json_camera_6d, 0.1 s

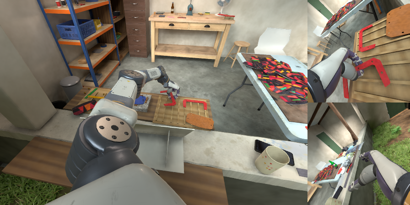R 540 356 105, 30 -38 88, 95 22 -23, 96, tips 15 -12 123, 21 106 124, 4 106 125, -13 107 122, -28 104 102. L 131 -36 956, 0 75 66, -97 15 -18, 16, tips 15 -30 124, 23 -61 126, 7 -63 124, -9 -41 57, -21 -40 52. Base. Head 62 41. Camera 648, 0 -75 -66
{"right": {"position": [0.540, 0.356, 0.105], "rotation": [0.103, -0.900, -0.423, 0.948, 0.218, -0.233], "gripper": 0.096, "thumb": [0.015, -0.012, 0.123], "index": [0.021, 0.106, 0.124], "middle": [0.004, 0.106, 0.125], "ring": [-0.013, 0.107, 0.122], "little": [-0.028, 0.104, 0.102]}, "left": {"position": [0.131, -0.036, 0.956], "rotation": [0.234, 0.639, -0.733, -0.972, 0.152, -0.178], "gripper": 0.016, "thumb": [0.015, -0.030, 0.124], "index": [0.023, -0.061, 0.126], "middle": [0.007, -0.063, 0.124], "ring": [-0.009, -0.041, 0.057], "little": [-0.021, -0.040, 0.052]}, "base": [0.000, 0.000, 0.000], "head": [1.090, 0.722]}

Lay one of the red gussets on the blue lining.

{"right": {"position": [0.539, 0.355, 0.104], "rotation": [0.103, -0.900, -0.423, 0.948, 0.218, -0.233], "gripper": 0.096, "thumb": [0.015, -0.012, 0.123], "index": [0.021, 0.106, 0.124], "middle": [0.004, 0.106, 0.125], "ring": [-0.013, 0.107, 0.122], "little": [-0.028, 0.104, 0.102]}, "left": {"position": [0.085, -0.053, 0.945], "rotation": [0.423, 0.595, -0.683, -0.906, 0.277, -0.320], "gripper": 0.002, "thumb": [0.016, -0.038, 0.122], "index": [0.022, -0.056, 0.124], "middle": [0.007, -0.061, 0.124], "ring": [-0.010, -0.042, 0.056], "little": [-0.021, -0.041, 0.052]}, "base": [0.000, 0.000, 0.000], "head": [1.090, 0.722]}
